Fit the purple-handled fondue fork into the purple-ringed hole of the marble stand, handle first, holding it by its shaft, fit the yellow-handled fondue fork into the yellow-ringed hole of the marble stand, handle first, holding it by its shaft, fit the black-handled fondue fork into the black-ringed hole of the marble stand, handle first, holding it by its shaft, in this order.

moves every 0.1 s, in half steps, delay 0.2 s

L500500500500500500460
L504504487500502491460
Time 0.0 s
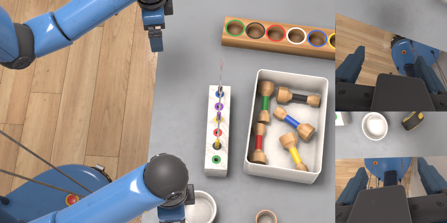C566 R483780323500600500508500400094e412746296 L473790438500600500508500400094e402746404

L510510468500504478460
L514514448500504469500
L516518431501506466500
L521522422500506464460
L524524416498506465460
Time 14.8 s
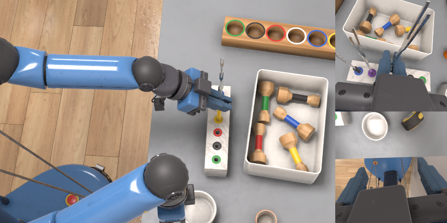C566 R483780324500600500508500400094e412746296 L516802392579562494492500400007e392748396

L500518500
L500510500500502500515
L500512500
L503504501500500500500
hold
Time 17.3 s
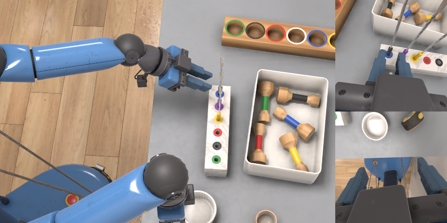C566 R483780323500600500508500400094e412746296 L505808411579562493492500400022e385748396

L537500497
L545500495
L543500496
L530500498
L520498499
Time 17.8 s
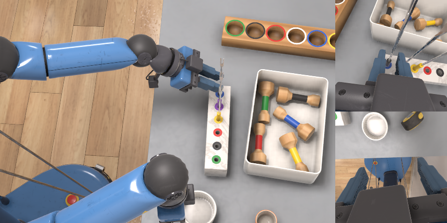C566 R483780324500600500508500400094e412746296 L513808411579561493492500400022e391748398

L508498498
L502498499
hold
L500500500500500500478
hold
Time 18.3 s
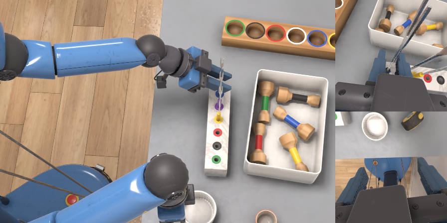C566 R483780324500600500508500400094e412746296 L517808410579562493492500400022e396747399

hold
hold
hold
hold
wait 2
L498486501
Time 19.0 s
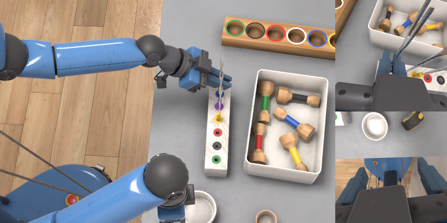C566 R483780324500600500508500400094e412746296 L517809410579562493492500400007e396747399

L498472501
L500460500
L500452500
L500452500
L498456501
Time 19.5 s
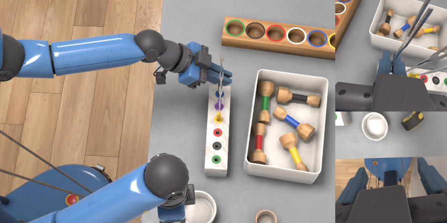C566 R483780324500600500508500400094e412746296 L517802410579562493492500400007e395747398

L487464500
L471474501
L453486497
L442496487
L455500456
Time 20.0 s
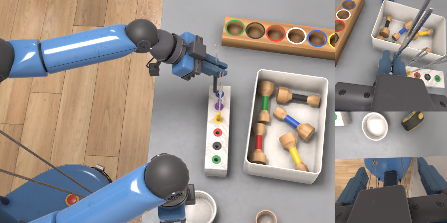C566 R483780324500600500508500400094e412746296 L512792411578562493492500400007e390748397

L477500424
L488500412
L491500408
L494498409
L495500412
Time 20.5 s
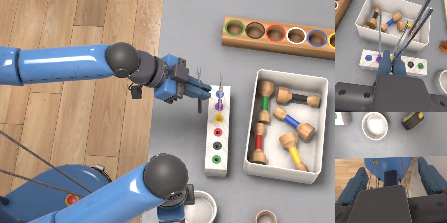C566 R483780323500600500508500400094e412746296 L503792394579562494492500400007e378748396

L516500431
L537500454
L546502476
L545506491
L530512498
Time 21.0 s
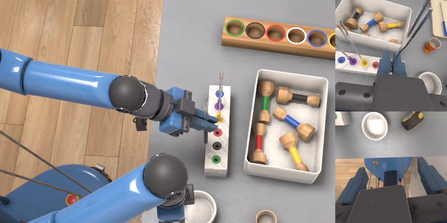C566 R483780323500600500508500400094e412746296 L509792375579562493492500400007e386748396

L512514501
hold
hold
hold
L500500500
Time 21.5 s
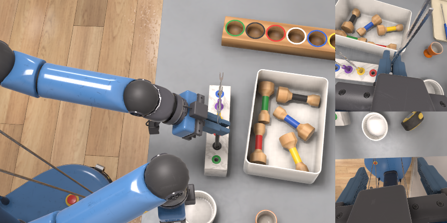C566 R483780324500600500508500400094e412746296 L513795375578562493492500400007e390748395

hold
L503504501
L501506502
L498506501
L498508501
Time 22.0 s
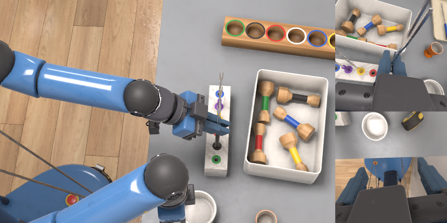C566 R483780323500600500508500400094e412746296 L514795375578562493492500400007e390748395

L500510500
L500508500
L500504500
hold
hold
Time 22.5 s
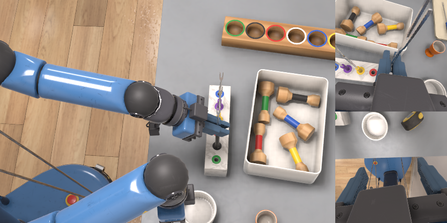C566 R483780324500600500508500400094e412746296 L513798375579562493492500400007e390748395

hold
L499512498
L499524498
L502530499
L502532499
L500528500
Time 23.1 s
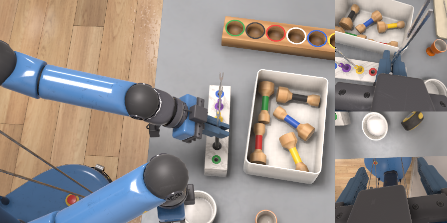C566 R483780324500600500508500400094e412746296 L513800375579562493492500400007e391748395

L497524499
L498518501
L500512500500500500515
hold
L500502500
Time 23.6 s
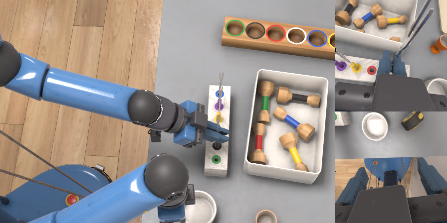C566 R483780324500600500508500400094e412746296 L514808375579562493492500400007e393748395

hold
hold
hold
hold
hold
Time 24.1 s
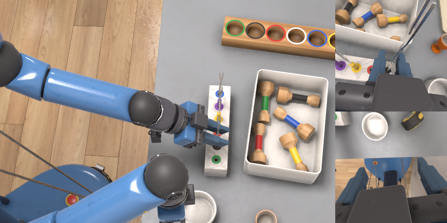C566 R483780324500600500508500400094e412746296 L514809375578562493492500400022e393748394

L485494501
L470488502
L454484503
L446480505
L437476505
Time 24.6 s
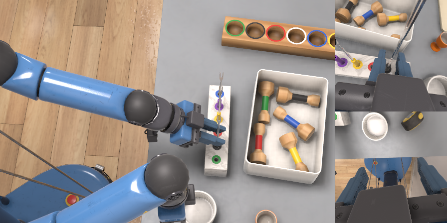C566 R483780323500600500508500400094e412746296 L510808375578562493492500400022e390748395

L433474505
L437478505
L446480505
L457484504
L469490505
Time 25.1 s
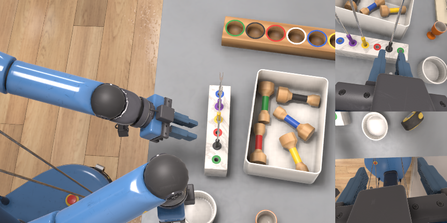C566 R483780324500600500508500400094e412746296 L493801376578562493492500400022e372747400

L485494501
L496498500
hold
hold
hold
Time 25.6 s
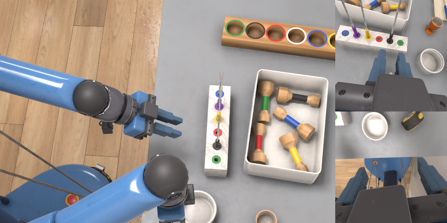C566 R483780324500600500508500400094e412746296 L486799377578562493492500400022e365745402

hold
hold
hold
hold
hold
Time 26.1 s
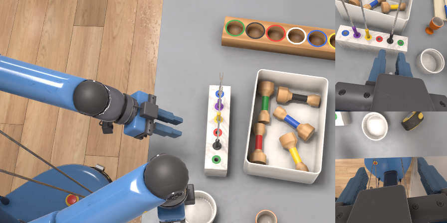C566 R483780324500600500508500400094e412746296 L486799377578562493492500400022e365745402

hold
hold
hold
hold
hold
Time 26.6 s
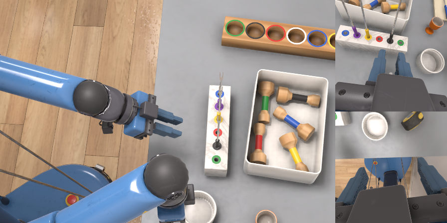C566 R483780324500600500508500400094e412746296 L486799377578562493492500400022e365745402

done
